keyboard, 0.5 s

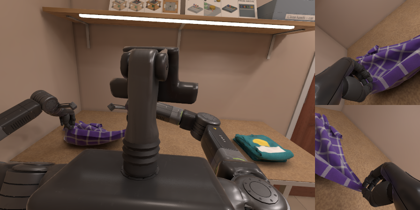R -121 388 754, -2 99 11, -18 -11 98, 0, tips 16 43 122, 21 57 125, 3 58 125, -13 53 121, -28 55 109. L -430 387 725, 0 99 11, 0 11 -99, 0, tips 15 -44 122, 21 -58 125, 4 -56 124, -13 -53 122, -28 -55 109. Base. Camera 510, 2 31 95, 100 -6 0

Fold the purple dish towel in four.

R> d17 r47 w17 i3 e1 j1 L> d17 r46 w22 i3 e1
